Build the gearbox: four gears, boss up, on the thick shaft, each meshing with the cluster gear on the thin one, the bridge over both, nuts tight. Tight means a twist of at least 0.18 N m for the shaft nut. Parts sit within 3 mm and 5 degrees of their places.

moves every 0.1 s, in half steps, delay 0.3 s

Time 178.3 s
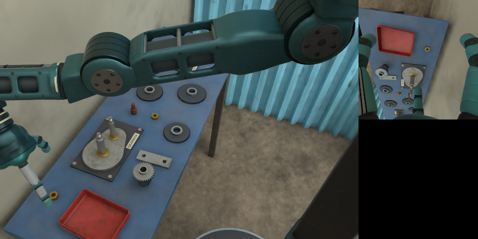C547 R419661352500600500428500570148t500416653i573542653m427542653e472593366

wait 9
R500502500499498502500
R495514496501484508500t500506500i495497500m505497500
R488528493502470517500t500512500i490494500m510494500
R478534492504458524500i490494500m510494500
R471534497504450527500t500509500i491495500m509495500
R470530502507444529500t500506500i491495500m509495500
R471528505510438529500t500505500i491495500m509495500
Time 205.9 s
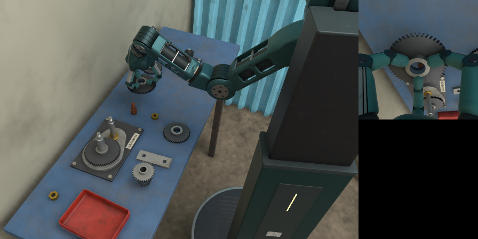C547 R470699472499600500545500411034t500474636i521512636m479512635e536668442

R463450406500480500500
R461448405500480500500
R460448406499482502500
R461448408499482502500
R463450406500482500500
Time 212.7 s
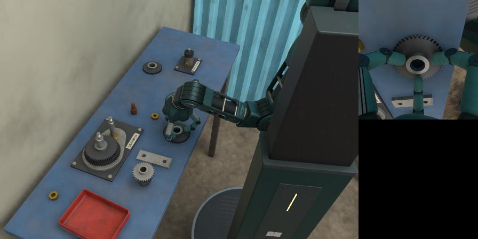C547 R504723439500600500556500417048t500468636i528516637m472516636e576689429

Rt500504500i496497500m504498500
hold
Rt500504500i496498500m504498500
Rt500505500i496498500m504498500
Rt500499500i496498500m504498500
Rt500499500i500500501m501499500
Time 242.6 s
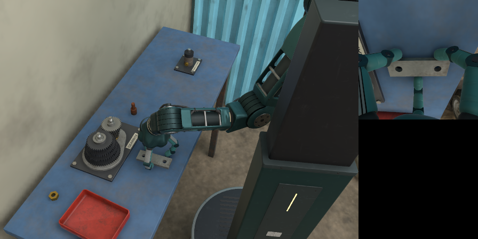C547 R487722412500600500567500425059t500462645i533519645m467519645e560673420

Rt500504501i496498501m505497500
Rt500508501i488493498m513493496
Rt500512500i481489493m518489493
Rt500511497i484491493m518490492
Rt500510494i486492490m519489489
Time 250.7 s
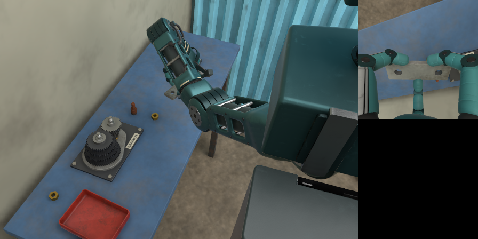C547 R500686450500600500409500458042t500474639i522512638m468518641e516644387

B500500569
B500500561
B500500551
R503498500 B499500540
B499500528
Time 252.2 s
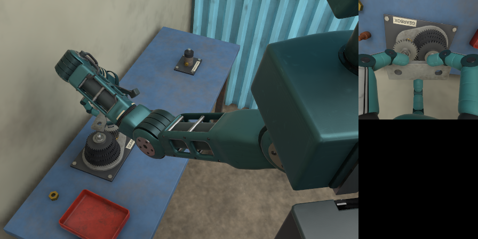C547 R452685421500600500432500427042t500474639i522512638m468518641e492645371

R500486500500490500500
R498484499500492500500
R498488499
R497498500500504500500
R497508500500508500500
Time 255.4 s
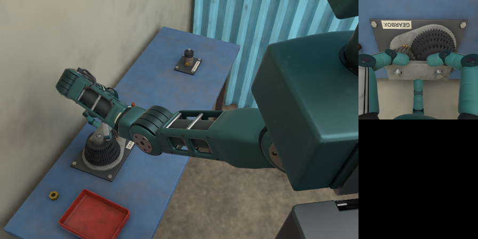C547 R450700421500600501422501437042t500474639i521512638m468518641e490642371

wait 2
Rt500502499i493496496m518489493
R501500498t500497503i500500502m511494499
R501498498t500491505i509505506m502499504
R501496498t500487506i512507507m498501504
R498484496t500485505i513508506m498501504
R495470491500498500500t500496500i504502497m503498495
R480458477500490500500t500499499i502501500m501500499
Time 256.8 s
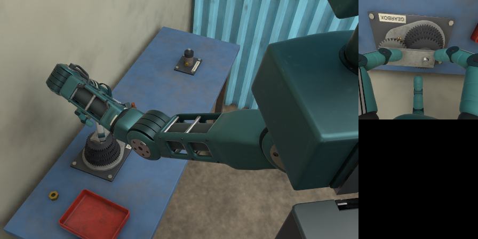C547 R445692414500600501431501428058t500463643i532519643m468518643e488643366

R462508454500460500500t500502499i498499499m502499499
R464512453499460502500t500503500i494496497m506496497
R464516453499462502500t500501498i499499496m501499496
R462518454500462500500t500502498i499500499m501500499
R464522456500462500500t500504497i496498497m504498497
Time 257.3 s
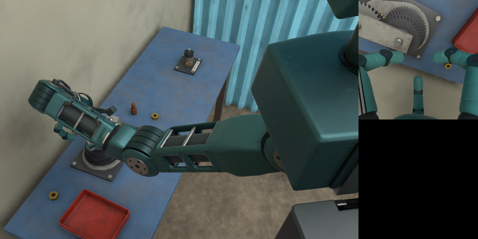C547 R435692402500600501459501409050t500466641i529517640m471516640e487647358

R465526457500462500500t500503497i499499499m501499499
R467530458500462500500t500500499
R468530459499460502500t500504496i494497496m506497496
R468534459499460502500t500502500i499500500m501500500
R469534462499462502500t500500499i497498499m503498499
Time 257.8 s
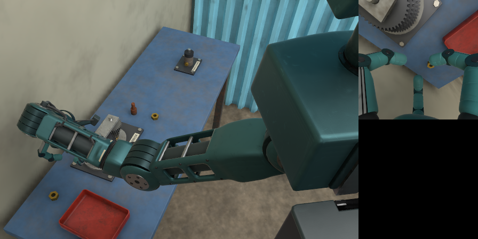C547 R426698390500600501492501400042t500470637i525514637m475514636e486649351

R469536462500462500500t500503499i494497498m506497498
R470540463502464501500t500500501i500500501m499500501
R472544465500468503500t500503500i498499500m502499500
R474548469499476502500t500501501i503502502m497502502
R480546477
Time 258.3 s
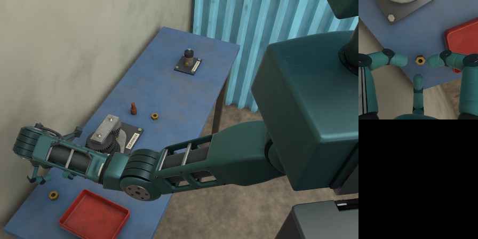C547 R418707380500600500526500404031t500473635i520511634m480511634e486651346

R487540484500496500500
R495524493
hold
R500500500500500503500
hold
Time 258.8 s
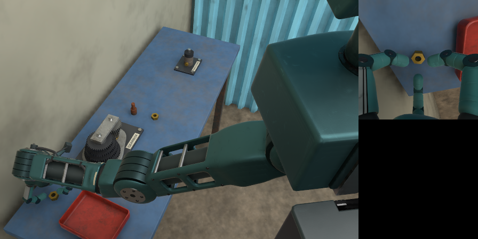C547 R413718375501600500537500407035t500474636i522513636m478513636e483648344

hold
R500514500500494500500
R500528500500490500500
R503536500500492500500
R502532501
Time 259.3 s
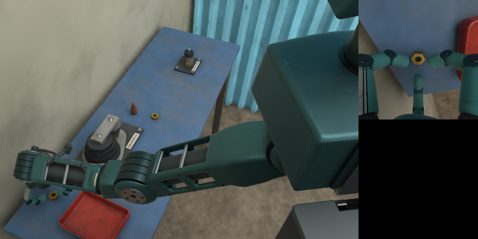C547 R413719375499600500538500408035t500474636i522513636m478513636e484648344

R500520500
hold
R500502500
Rt500504500i498499500m502499500
Rt500506500i496498500m504498500
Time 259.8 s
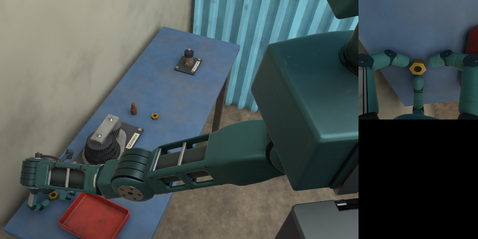C547 R413725375499600500542500409035t500474636i522513636m478513636e482647345

hold
Rt500504500i496498500m504498500
Rt500503500i496498500m504498500
Ri496498500m504498500
Rt500503500i496498500m504498500
Rt500500499i498499499m502499499
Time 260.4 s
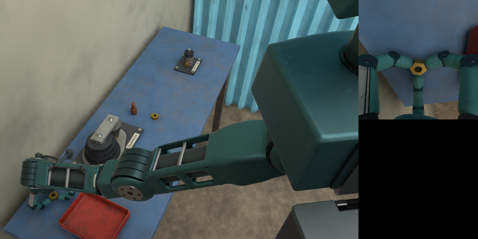C547 R413725375499600500542500409025t500480636i518511636m482511636e482647345

Rt500503497i494496496m506496496
Rt500507495i489494492m511494492
Rt500508495i488493492m512493492
hold
hold
R502482504
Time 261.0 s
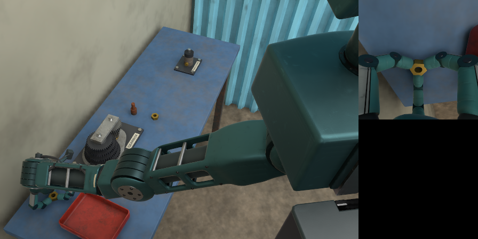C547 R413725375499600500542500409020t500482635i516509635m484509636e482647345

R507464511
R518440525
R533424539
R541416551500498500500
R546420558
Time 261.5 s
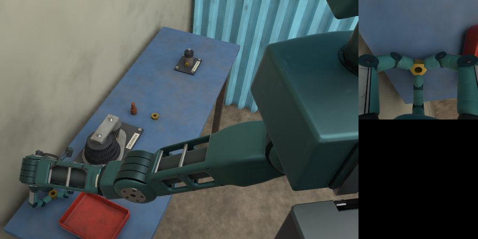C547 R414721376499600500542500409019t500482635i516509636m484509636e486651345

R550428563
R551434567
R556444571
R560452576498498499500
R563466578
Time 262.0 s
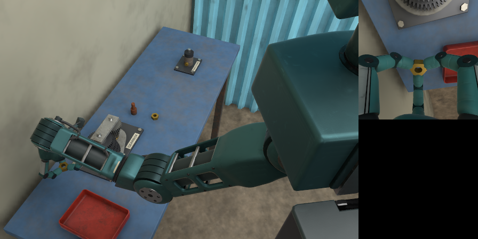C547 R425701390499600500542501409019t500482635i516509636m484509636e495657352

R563476578
R551486561
R535490543501500498500
R517496521
hold
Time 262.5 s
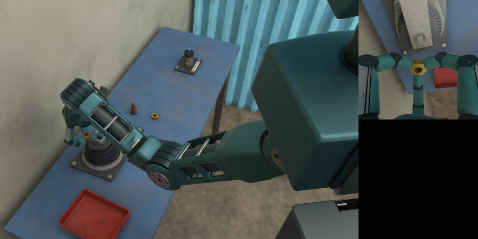C547 R441691409499600500543500410019t500482635i516509636m484509636e501659361

hold
hold
R500508500
R500518500
R502524501
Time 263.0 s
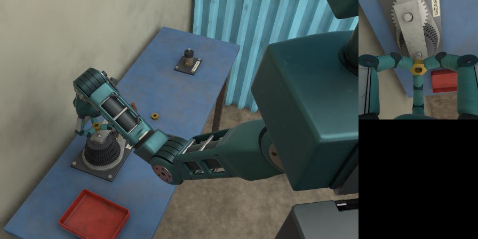C547 R444690413500600500543500410019t500482635i516509636m484509636e502659363

R500522500
R499518502
R500514500
R502512501i489493492m511493492
R500510500500502500500
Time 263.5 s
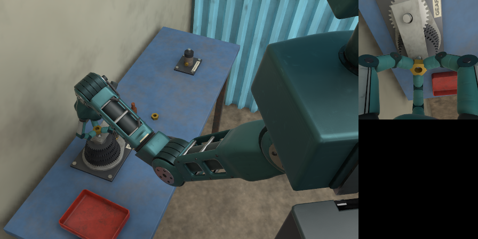C547 R444695413500600500543500410019t500482635i516509636m484509636e503660362

R500508500500516500500
R500502500502530501500
R500500500500538500500
R499500502500536500500
R499500502500524500500
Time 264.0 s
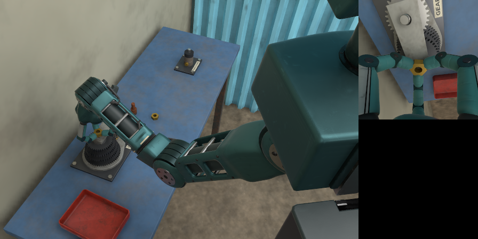C547 R444697413500600500537500407019t500482635i516509635m484509635e502660361

hold
hold
R500502500t500505497i492494494m508494494
R500504500t500502499i497498498m503498498
Rt500499500i501500500m499500500
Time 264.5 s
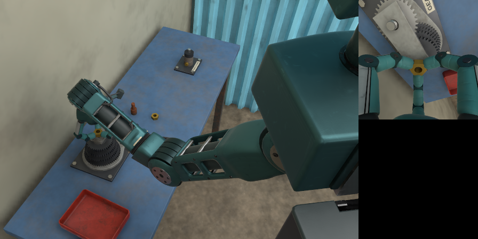C547 R444698413500600500517500401019t500482635i516509635m485509635e500658361

R500506500t500498500
R498506499t500498500i502501500m498501500
R504504495t500497500i502501500m498501500
R524500489t500497500i503502500m497502500
R541500487t500497500i502501500
R511500522
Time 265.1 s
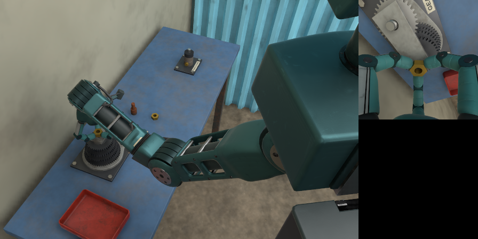C547 R444698413500600500517500401023t500480635i518510636m483510636e501659361

R463500550t500501499
R439496512
R457500455
R513502446
R560500486i494497498
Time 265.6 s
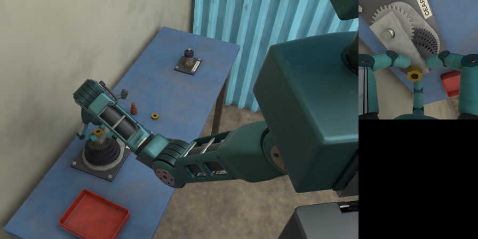C547 R444698417500600500517501401032t500477635i520512636m477513637e499656363

R540500540t500501500i498499499
R482502557
R446496513
R458500453
R512502443i499499500
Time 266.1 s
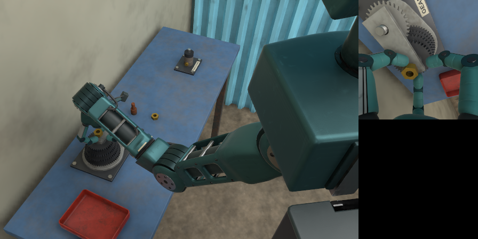C547 R446699414500600500517500402032t500476636i520511636m477513637e501658363

R558498485i495497499
R540500540
R485502557i499500500
R449496513
R459500452
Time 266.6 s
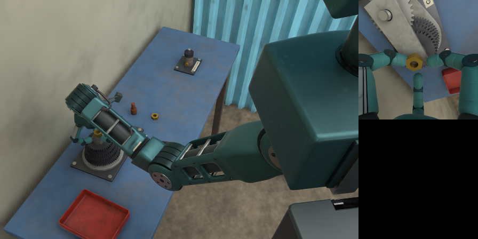C547 R447698412500600501517501401032t500473637i520512636m480512636e503661360

R512502443
R558498485
R540500540
R485502557
R449496513
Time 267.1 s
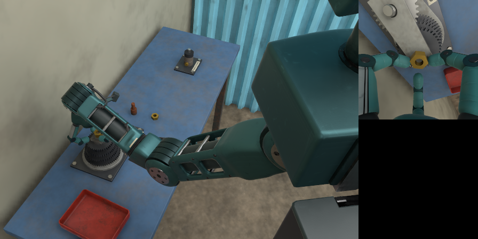C547 R443698410499600501517501402033t500473637i521512636m480512636e502661359

R459500452
R511504442
R557500484
R540500540
R487502558t500505498
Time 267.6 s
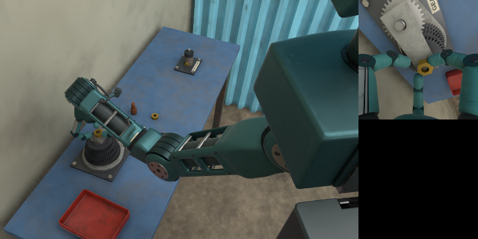C547 R441698411500600500517500401032t500477636i523513637m480512636e500659359

R449496513
R459500452
R512502440i499499500m501499500
R559498484i495497498
R541500538t500501500i498499499
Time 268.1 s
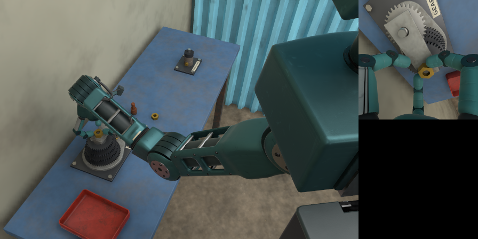C547 R442698416500600500517500401033t500477636i524514637m479512636e498656361

R485502557t500505498
R449496513
R459500452
R511504442
R559498484
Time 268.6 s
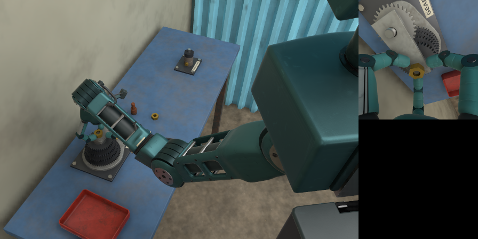C547 R444698417499600500517500401032t500476636i520512636m477513638e499655363

R543500539
R487502558
R449496513
R459500452
R512504440
